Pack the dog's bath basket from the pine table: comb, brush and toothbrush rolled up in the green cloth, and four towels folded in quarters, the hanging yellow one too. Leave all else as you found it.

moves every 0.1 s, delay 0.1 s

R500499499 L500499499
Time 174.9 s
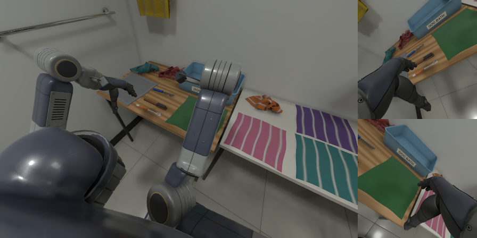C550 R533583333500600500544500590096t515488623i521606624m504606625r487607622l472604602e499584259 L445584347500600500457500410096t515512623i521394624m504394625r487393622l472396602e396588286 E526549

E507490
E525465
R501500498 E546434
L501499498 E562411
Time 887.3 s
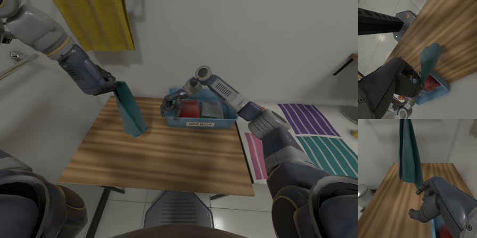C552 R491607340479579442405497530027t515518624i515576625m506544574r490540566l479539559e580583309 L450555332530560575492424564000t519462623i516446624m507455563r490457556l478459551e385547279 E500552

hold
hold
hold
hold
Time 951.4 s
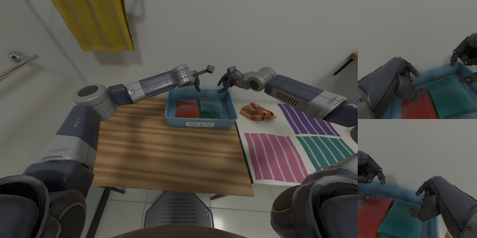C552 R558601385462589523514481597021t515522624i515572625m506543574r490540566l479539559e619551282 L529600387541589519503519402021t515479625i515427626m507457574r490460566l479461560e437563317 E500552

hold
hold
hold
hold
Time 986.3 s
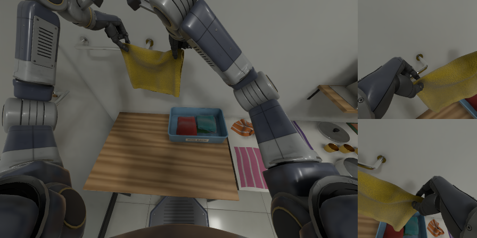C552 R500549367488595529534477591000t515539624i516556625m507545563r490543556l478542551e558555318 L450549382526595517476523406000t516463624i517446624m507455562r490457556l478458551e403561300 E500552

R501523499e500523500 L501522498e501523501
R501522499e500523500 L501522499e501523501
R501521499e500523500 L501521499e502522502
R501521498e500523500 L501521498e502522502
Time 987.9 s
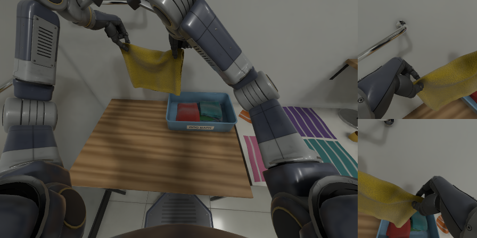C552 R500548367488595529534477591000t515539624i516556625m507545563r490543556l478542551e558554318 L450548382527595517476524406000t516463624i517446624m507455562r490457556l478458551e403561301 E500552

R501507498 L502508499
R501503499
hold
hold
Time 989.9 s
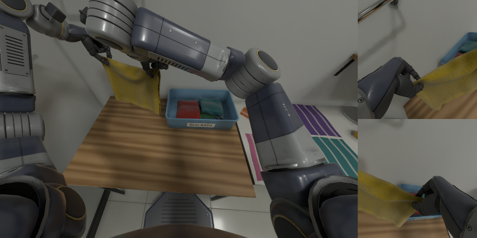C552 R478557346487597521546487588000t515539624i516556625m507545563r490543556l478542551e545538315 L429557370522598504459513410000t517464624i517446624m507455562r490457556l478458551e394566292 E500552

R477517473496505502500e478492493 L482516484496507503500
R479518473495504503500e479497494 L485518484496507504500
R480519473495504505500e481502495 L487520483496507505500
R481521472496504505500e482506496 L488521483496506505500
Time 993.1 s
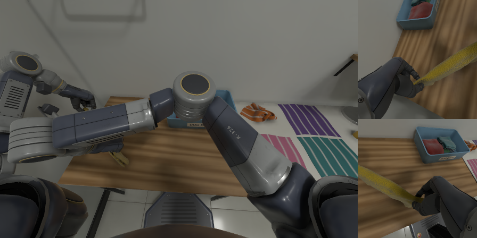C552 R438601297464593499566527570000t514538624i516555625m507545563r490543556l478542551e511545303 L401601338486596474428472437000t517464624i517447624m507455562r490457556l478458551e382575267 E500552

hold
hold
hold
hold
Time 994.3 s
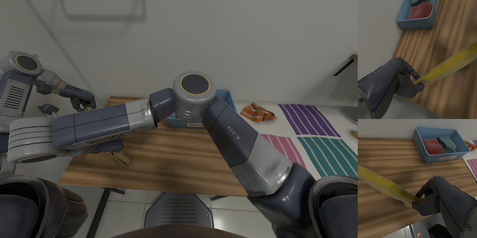C552 R438601297464593499566527570000t514538624i516555625m507545563r490543556l478542551e511545303 L401601338486596474428472437000t517464624i517447624m507455562r490457556l478458551e382575268 E500552

hold
hold
hold
hold
hold
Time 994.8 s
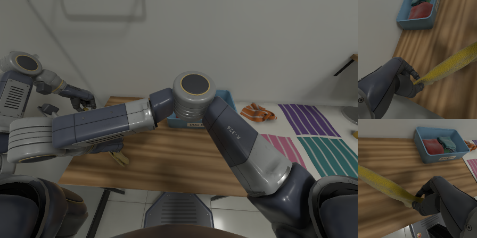C552 R438601297464593499566527570000t514538624i516555625m507545563r490543556l478542551e511545303 L401601338486596474428472437000t517464624i517447624m507455562r490457556l478458551e382575268 E500552

hold
R505501502 L504501502
R509504506 L508503505
R511506509 L511505508
R512506510 L512506510
R514507511 L514507511
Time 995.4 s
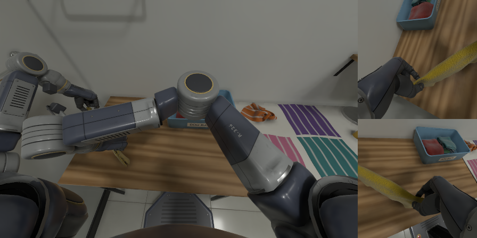C552 R441603300464593499566527570000t514538624i516555625m507545563r490543556l478542551e514546305 L403603340486596474428472437000t517464624i517447624m507455562r490457556l478458551e383576270 E500552

R516508512 L516508512
R518509514 L518509514
R518510515e519502510 L518509515
R517512514e516502508 L517511514
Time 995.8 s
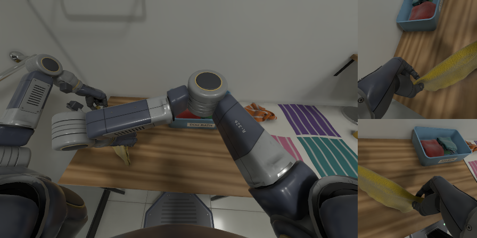C552 R447606306464593499566527570000t514538624i516555625m507545563r490543556l478542551e521548309 L410606346486595474428472437000t517464624i517447624m507455562r490457556l478458551e386577275 E500552

R516514512 L516514512
R515517511 L515517511
R515519512 L514518511e508505510
R514519512 L514519512e508504509
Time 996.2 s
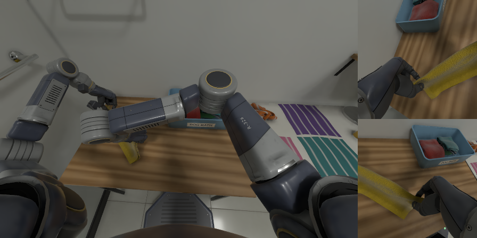C552 R454612312464593499566527570000t514538624i516555625m507545563r490543556l478542551e528550313 L416613352486595474428472437000t517464624i517447624m507455562r490457556l478458551e389580280 E500552

R514520512 L515520512e509506510
R516521512 L516521512e510507510
R517522513499499501500 L516521513500501501500
R517523513 L516522513
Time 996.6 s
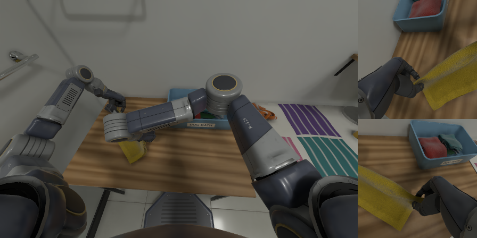C552 R460622318464593499566527570000t514538624i516555625m507545563r490543556l478542551e534554315 L423622358486595473428472437000t517464624i517447624m507455562r490457556l478458551e393582284 E500552

R516523513499500501500 L516523513500500501500
R515522512499500501500e516509503 L515522513499500501500
R514520511499500501500e514508502 L514520512499500502500
R514518511499500502500e515508502 L513518510499500502500
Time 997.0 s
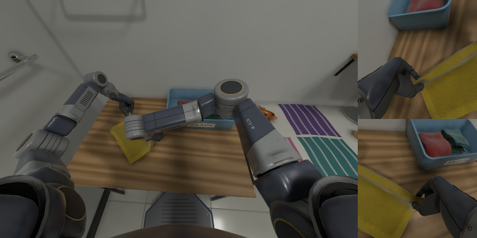C552 R466632323462593496565529570000t514538624i516555625m507545563r490543556l478542551e542560317 L429632364485595472428470438000t517464624i517447624m507455562r490457556l478458551e399585290 E500552

R513517510499499502500 L512517508
R511516508499499502500 L511516508499500502500
R509514507499500502500 L510514508499500502500
R509514507499500501500 L510513507499500502500
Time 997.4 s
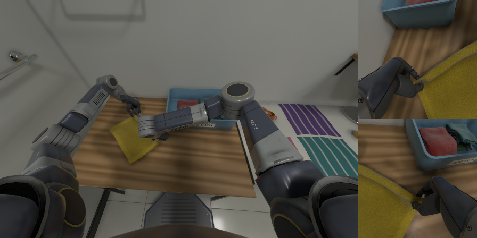C552 R471640328460591494564532570000t514538624i516555625m507545563r490543556l478542551e548563318 L434640369482594470428467438000t517464624i517447624m507455562r490457556l478458551e405586295 E500552

R508512506498499501500 L508511505
R505507503 L505506503500501501500
hold
R501499499
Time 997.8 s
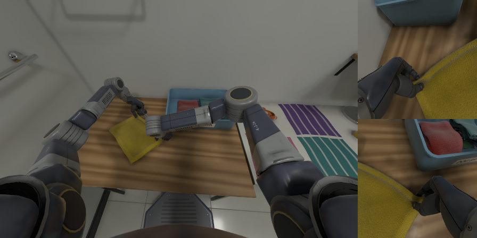C552 R474645331459591492563535570000t514538624i516555625m507545563r490543556l478542551e552566317 L437645371480593469429465439000t517464624i517447624m507455562r490457556l478458551e409586298 E500552

hold
hold
Lt499488496i501508497
R501499499501500500500t501509497i501492497m500500502r500499502l500499501 Lt499489497i501507498
R501499500t501500499i500501499m500499507r500499504l501498505 L502498499500500499500t499493498i501503499m500500502r500501502l500501501
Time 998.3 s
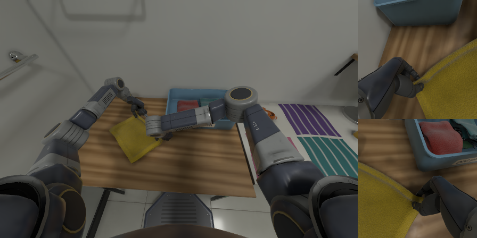C552 R474645331459591492563535570000t514538624i516555625m507545563r490543556l478542551e552566317 L437645371480593469429465439000t517464624i517447624m507455562r490457556l478458551e409586298 E500552

R502498500t500495500i499505500r501497507 Lt498500500i499496501m500501507r500501504l501502505
R502498500t501489501i499511501m500499508r500498507l501499506 L502498500t498508500i498488501m500500507r500504507l500501506
R502498500501501499500t501491501i499508501r500499505l500499504 L502498500501499499500t498505500i498492501m500501508r500502507l501502507
R502497500502501498500t500492500i499507500 L502496501502499498500t499509500i499490501r500501505
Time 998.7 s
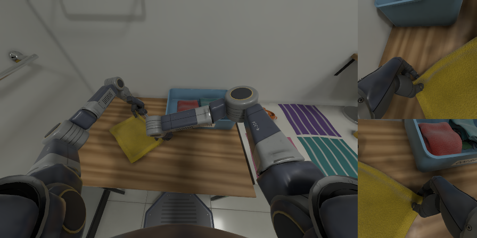C552 R474645331459591493563534570004t515533624i516561625m507543570r490540563l479540556e552566318 L437645372481593469428465439002t516466624i516441625m507456568r490459560l478460555e410586299 E500552

R503495500503501497500t500497500i500503500m500500502r500500502l500500502 L502494501503500498500t500504500i500496500m500501504r500499503
R503492500503501497500t500498500i500503500e495490501 L503492501503500497500t500504500i500496500r500500502l500500501
R503490501503501497500t500498500i500502500e494490501 L504491501503499497500t500503500i500497500e496497498
R503489501503501496500 L503489501503499497500e496497497
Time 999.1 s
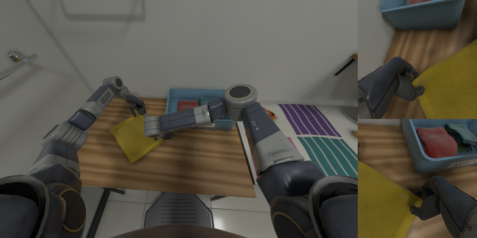C552 R475642332462592497565529570014t515526624i515568625m507543574r490540566l478539560e550563318 L438643373485595472428470438013t515473624i515433625m507457574r490460566l479461559e408586297 E500552

R502488502503501497500t500496500i500504500 L501487500504499497500t500504500i500496500e495499496
R501485503504499496500i500503500 L501484495504497496500
R500480504505496496500t500496500i500504500 L499479492505494495500t501504500i500497500
R499479504505495496500t500496500i500503500 L498479489505493495500t501504500i500497500
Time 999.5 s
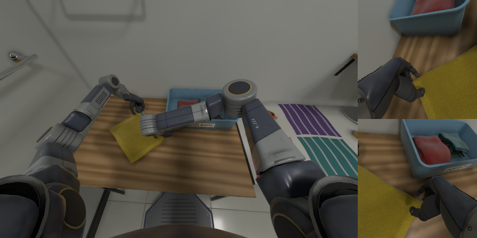C552 R476638333467595502567522571019t515523624i515571625m507543574r490540566l478539560e548560318 L439638373490597477428477434019t515477624i515429625m507457574r490460566l478461560e405587294 E500552

R499482505504494496500t500496500i500504500 L497482487504492495500t500504500i500496500
R498488505503491497500 L496488486502489496500
R497493505502488499500t500497500i500503500e504491500 L496492487500487497500t500503500i500497500
R496495504502486501500e508492501 L496495487500486497500e491506483
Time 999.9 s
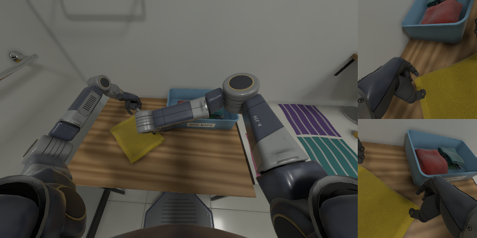C552 R476630336473596504560514579026t515519624i515575625m507543574r490540566l478539560e547555318 L437630368500599483436487424025t515481624i515425625m507457574r490460566l478461560e399590286 E500552

R494495504501486502500t500497500i500503500e509495501 L495496486500486497500t500503500i500497500
R492496503501486501500 L494496484499486497500
R491498502502486501500t500497500i500503500 L494497484499486497500t500503500i500497500
R490498502501486501500 L493497484499486497500
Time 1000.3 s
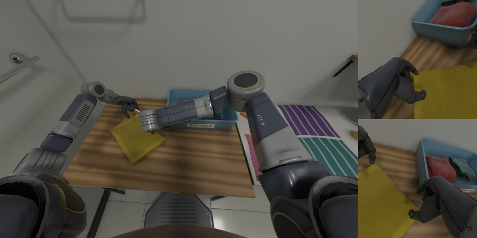C552 R472630338471596500542513590030t515516624i515578625m507543574r490540566l478539560e550554318 L435630362508598483453489412030t515484624i515422625m507457574r490460566l478461560e395594277 E500552

R489497503501487501500t501497500i500503500 L493497484499486497500t500503500i500497500
R489497504501487501500 L494498483500486497500
R490498503501486501500t500497500i500503500e504499500 L495498483500486497500t500504500i500497500
R490498503502486502500e505499500 L496498483499486497500t500503500
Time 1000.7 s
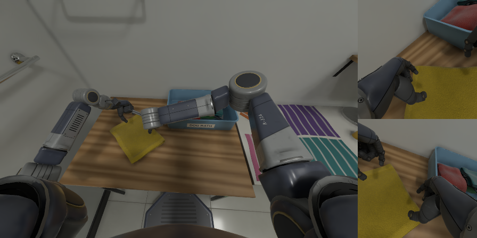C552 R467629339471595495522512597034t515513624i515581625m507543574r490540566l478539560e551554318 L432629356516598485473490404034t515487624i515419625m507457574r490460566l478461560e394599267 E500552

R491498504502486502500t500497500i500503500e504500500 L496499484499486497500t500503500i500497500
R492499504501486502500i500502500e504500500 L496500484501486498500i500498500
R493500503501486502500t500497500i500502500e505502500 L497501483502485498500t500502500i500498500
R493501503502486502500 L498501483503484498500t500502500e507513477
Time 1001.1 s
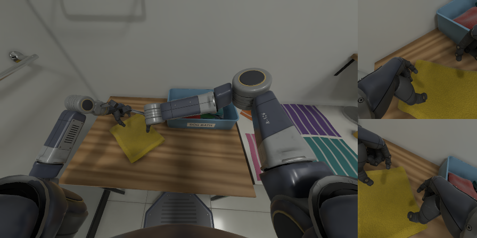C552 R463627341470595491501510600039t515510624i515584625m507543574r490540566l478539560e553552318 L430627349524597490494491401039t515490624i515416625m507457574r490460566l478461560e394604258 E500552

R493501504502486502500t500497500i500502500 L498502484503484499500t500503500i500498500e510512477
R493503505502485502500 L498503484503485499500i500498500
R493505504502485503500t500497500i500503500 L499504484502485498500t500503500i500497500
R493505505502486503500 L499504484502484499500
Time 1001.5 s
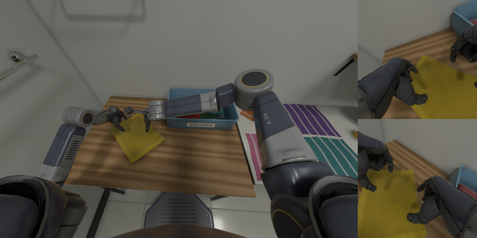C552 R459628343470595487478507597043t515507624i515586625m507543574r490540566l478539560e555553318 L429629342527596501518496402043t515493624i515414625m507457574r490460566l478461560e399611248 E500552

R492505504501486502500t500498500i500503500 L499505483503484499500t500502500i500497500
R493506504501486502500 L499506483503484499500
R493506504502485502500t500498500i500502500 L499507483502484499500t500502500i500498500
R493507505502485502500e498510500 L499508483502485499500t500502500e531515479
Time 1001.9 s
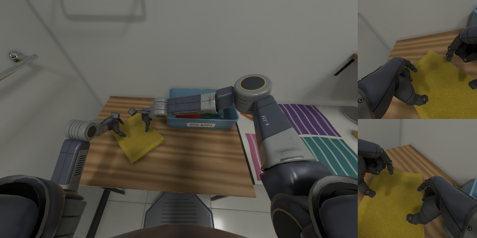C552 R456631345471594482457504590047t515505624i515590625m507543574r490540566l478539560e556557318 L428631336528595512542499409047t515495624i515410625m507457574r490460566l478461560e410620238 E500552

R493507505502486503500t500497500i500502500e497511499 L500507485503485499500t500503500i500498500e525509479
R495506504502488502500i500502500 L501505489503487499500e482487481
R496505503502491502500 L501505489502490499500e448466484
R496505503501492502500 L500507489501492499500e459470488
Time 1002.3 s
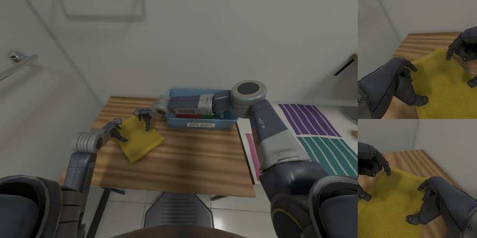C552 R452634347472593478440500580050t515502624i515592625m507543574r490540566l478539560e555562318 L428634331526594522561502421050t515498624i515408625m507457574r490460566l478461560e415621228 E500552

R497504502501493501500 L500505491501493499500e485487493
Le497497498
hold
hold
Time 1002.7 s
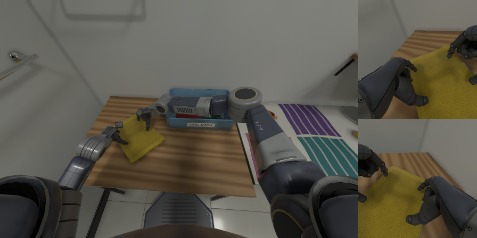C552 R451636349472593477433498574051t515502624i515592625m507543574r490540566l478539560e555567318 L428636327525593526568502427051t515498624i515408625m507457574r490460566l478461560e405613224 E500552

hold
hold
R502506498 L502507499e496496500
R504513498i500499500 L504514498e491491498
R504516498 L504515498e488489500
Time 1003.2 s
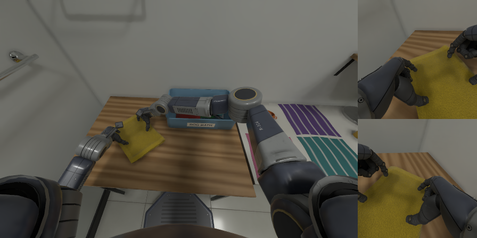C552 R451637348472593477433498574051t515502624i515592625m507543574r490540566l478539560e555567318 L428637328525593526568502427051t515498624i515408625m507457574r490460566l478461560e404613224 E500552

R504514499500500500500t500501500i500498500 L503513499t500498500i500501500e487489502
R503512499i500499500 L503511499499500499500t500499500e490491503
R502509499 L502510499e493494503
R501508498i500501500 L501508499e493494502
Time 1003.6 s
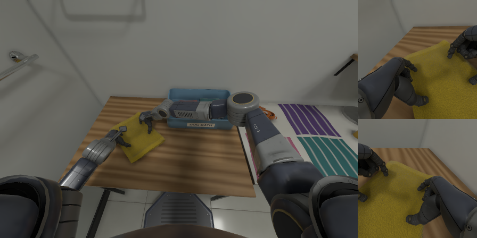C552 R453644348473593477433499574050t515502624i515591625m507543574r490540566l478539560e555571317 L429644327525593525568501427050t515497624i515409625m507457574r490460566l478461560e399608224 E500552

R501506499 L501506499e493494502
R501504499 L501504499e493494503
R501503499 L501504499e493495503
R501503499 Le496497502
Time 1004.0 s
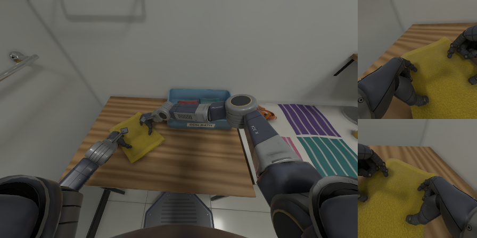C552 R453647348472593477433499574050t516502624i515591625m507543574r490540566l478539560e555573317 L429647327526593525568501427049t515497624i515409625m507457574r490460566l478461560e396605225 E500552

Rt499500500 Lt500501500
Lt499501500
hold
Ri500499500 L501502499t499499500
Rt500506500i500494500m500500499r500501499l501500499 Lt500493500i500506500m500500499r500500499l500500499e498499502
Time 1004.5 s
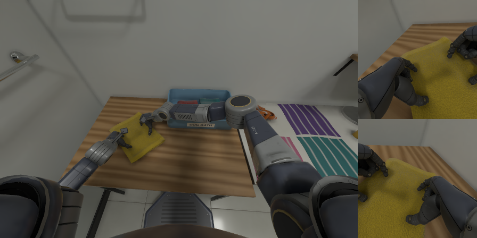C552 R453647348472593477433499574050t516502624i515591625m507543574r490540566l478539560e554574317 L429647327526593525568501427050t515497624i515409625m507457574r490460566l478461560e395604226 E500552

Rt500512500i500488500m500500497r500500497l501500497 Lt500487500i500512500m500500497r500500497l501500497e495496504
Rt500517500i501484500 Lt500483500i501516500e493494505
Rt500517499i501485499m500500497r500500497l501500497 Lt500483499i501515499m500500497r500500497l501499497e494494505
Rt499513499i500488499m500500497r500500497l501500497 Lt499486499i500512499m500500497r500500497l501499497e494494505
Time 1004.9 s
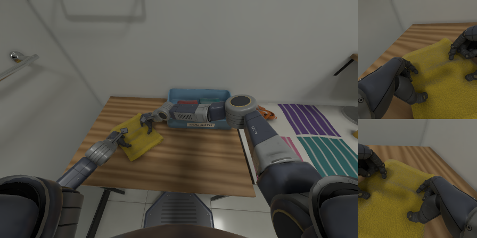C552 R452647348472593477433498574033t517513625i516579625m507543572r490540564l479539557e554573317 L429647327526593525568501427033t517487624i516420626m507457572r490460563l479461557e393602227 E500552

Rm500500497r500500497 Lm500500497r500500497e494494505
Rm500500497r500500497l500500498 L500502499500500501500t498495500m500500497r500500497l500500498
Rm500500497l500501498 Lm500500497r500499498l500499498
Ri500499500m500501498r500501499 Lt498498500i500501500m500499498
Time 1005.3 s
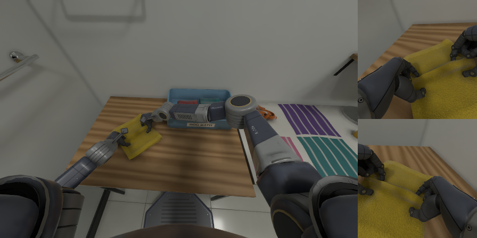C552 R452647348472593477433498574021t516522624i516571625m507543568r490540560l479539554e554573317 L429647327526593525568501427021t517478624i516428625m507457568r490460560l479460554e390600229 E500552

Rt499501500m500501500l500501500 Lm500499500l500499500
Rt499498501i500502501m500500502r500501501l500500501 Lt498502500i499498500m500500502r500500501l500500502e498497503
Rt498493501i499508501m500499505r500500502 Lt498507500i499493500m500501505r500500502l500501504e495495504
Rt498490501i499511501m500500506r500500506l501497504 Lt498511500i499490500m499500506r500501506l500501503
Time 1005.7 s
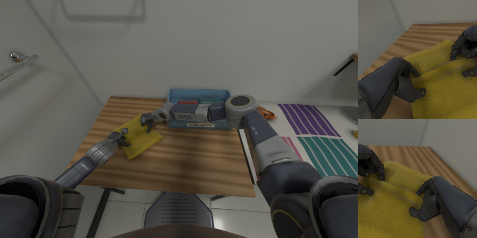C552 R452647348472593477433498574021t516522624i516572625m507544568r490541560l479540554e554574317 L429647327526593525568501427022t517478624i516427625m507456568r490459560l479459554e390599229 E500552

Rt498489500i499511500m499500505 Lt498511501i500491501m499500506
Rt499490500i500509500l500499503 Lt497511501i500492501m500500503r500500504l500500502
Rt499492499i500506499 Lt497509500
Rt499494500i500505500m500500501l500501501 Lt496508500i499496500l500500502
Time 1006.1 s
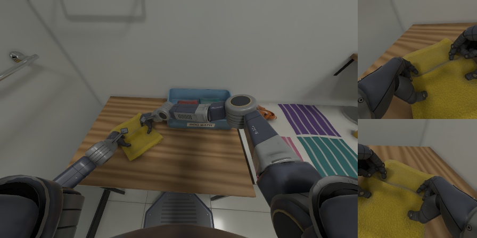C552 R452647348472593477433498574036t516512624i515583625m506543574r491540565l479538558e554573317 L429647327526593525568501427035t517487625i515418626m506457574r491460565l478460558e389598230 E500552

Rt499500500i500501500l500501501 Lt497501500i499498500l501501502
Rt499508500i500494500m501500500 Lt498492500i500505500m500500499l501501501e498497503
Rt499514499i500488499m500500497r500500497l500501498 Lt499485498i501512499m500500497r500500497l500500498e495494505
Rt500518498i501484499l501500497 Lt500482498i501516499l501500497e495494506
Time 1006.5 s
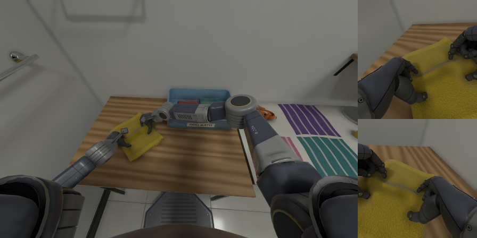C552 R452647348472593477433498574035t516513624i516582625m506543574r490540566l479539559e554574317 L429647327526593525568501427035t516487625i515418626m506457574r491460566l479461559e388597230 E500552

Rt500515498i501487499m500500497l501501497 Lt500484497i501514498m500500497e495495505
Rt500513498i501489498m500500497r499500497l501501498 Lt499487498i500511498m500500497r500500497l501499498
Ri500492499m500500497l500500498 Lt499492499i500507499m500500497l500500498
Rt499503500i499496500m500500497r500500497l500500498 Lt499497500i500503500m500500497r499500497l500500498
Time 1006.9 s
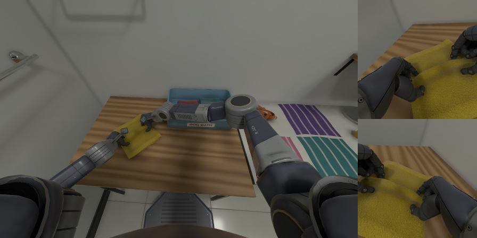C552 R453647348472593477433498574010t517530622i517567624m506544570r490541562l479540555e554573317 L429647327525593525568501427012t517471622i516432624m506457569r491460562l479460556e387594232 E500552

Rt499500501i499499501 Lm500500497r499500497l500500498
Rt499498501i500501500m501500500r500501500l501500500 Lt499501501i500500501r500499498
Rt499495501i500502500m500499503r500500502l501499502 Lt499499501i500501500m500499499l500499499
Rt499493501i499503501m500498504r500500506l500499506 Lt499497500i500503499m500499499l500499499
Rt499496501i499501501m500500506 L501502499501499501500t499496499i500505499r499499499
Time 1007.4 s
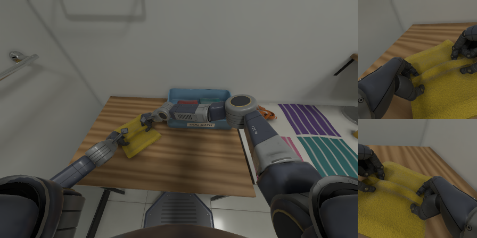C552 R452647348472593477433498574010t516530623i516566624m507543569r490541561l479540555e554573317 L429647327525593525568501427010t517469623i516433625m506456566r490459559l479460553e387595232 E500552

Rt499502500i500499500m500501503l500500503 Lt499492498i500509498m500500499l500499499
Rt500509499i501493499m500502499r500500498l500501498 L501501499500500500500t499491498i501510498m500500498r500499498l500499499
Rt500514497i501489497m500500497l501500497 Lt499491498i501509498l500499499
Rm500500497r500500497l501500497 Lt499491498i501509498r500499498l500500499
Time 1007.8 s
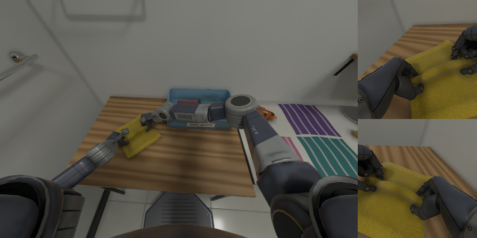C552 R452647348472593477433498574010t517530623i516566625m507543573r490540565l479539559e554573317 L429647327525593526568502427004t517466622i516437624m506456564r490458558l478459552e387595232 E500552

Rt500510497i501491497m500500497r500500497l501501498 L500502499m500499499l500500499
R502501499501500500500m500500497l500500498 Lt499491498i501509498
Rm500500497r500500497l500500498
Ri501491498m500500497l500500498 Lt499490497i501510497r500499500
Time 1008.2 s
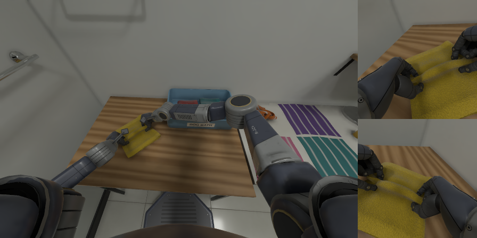C552 R453647348472593477433498574003t517535623i516562624m507543568r491540561l479540555e555573317 L430647327525593526568502427003t517464623i516438624m507455563r490458556l478458551e387595232 E500552

Rm500500497r500500497l500501498
Rm500500497l500501498 Li502511497
Rt500509498m500501498r499501498l500501498
hold
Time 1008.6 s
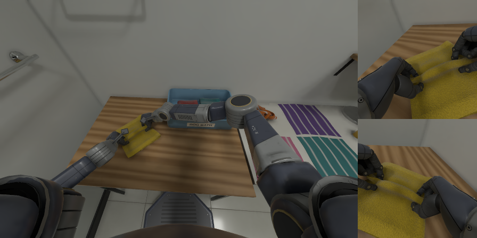C552 R453647348472593477433498574002t517535623i516562624m507543565r491540558l479540553e555573317 L430647327525593526568502427002t517464623i516438624m507455563r490457556l478458551e387595232 E500552

Ri501491497m500501499l500501499 Li501510497
Rt500510497i501490497m500501499r500501499 Lt499490497
hold
Rr500502499
Lt500489497
hold
Li502511497
L500502499500499501500
hold
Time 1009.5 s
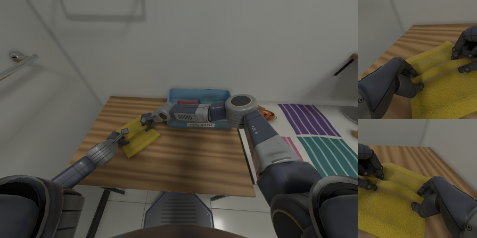C552 R453647348472593477433498574003t517536623i516562624m507545563r490543556l478542551e555573317 L429647327525593527568503427002t517464623i516439625m507455563r490457556l478458551e387595232 E500552

Lt499489496
Li501512496
hold
R501501500500501500500
R501498500 L500499499
R502494499 L500495499
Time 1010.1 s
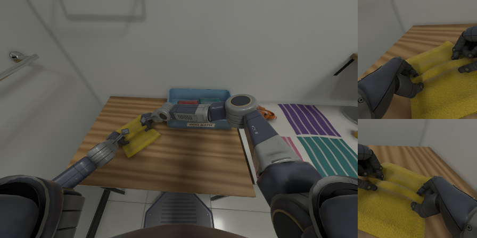C552 R452647348472593478433498574003t517536623i516562624m507545563r490543556l478542551e554573317 L430647327524593527568503427002t517464623i516439625m507455563r490457556l478458551e387596232 E500552

R502490499t500510497 L500491499e497495503
R501488499501500501500i501490497 L500488499e496493503
R501486499 L500485499e497495503
R501484499 L501484499e496495503
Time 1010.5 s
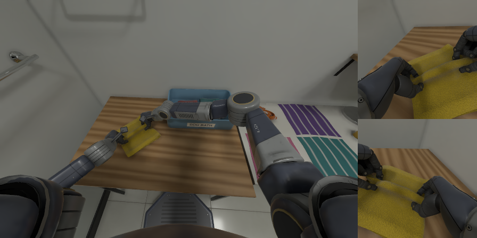C552 R453643348471593478433497574002t516536623i516561624m507545563r490543556l478542551e556571317 L429643327524593527569503427001t517463623i516439624m507455563r490457556l478458551e386594232 E500552

R502482499500503501500t500510497 L501482499501502501500
R503480498501505501500 L501480500501504501500
R505477497501506501500e506477502 L501477501501505501500
R506475496501506501500i502489497e505476502 L501475501502505501500
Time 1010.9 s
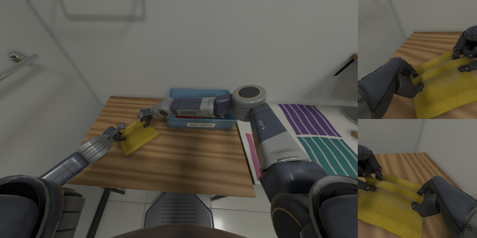C552 R453635348469593481437495577001t516537623i516562624m507545563r490543556l478542551e558565318 L430635327524593526566504425001t517463623i516439624m507455563r490457556l478458551e384591233 E500552

R507475495501506501500 L502476501502505501500
R508477494501506500500 L502477500501505501500
R509478494502507500500t501510497 L504477501501507501500e493481503
R512479493502509501500i501488496 L506479501502508501500e493480502
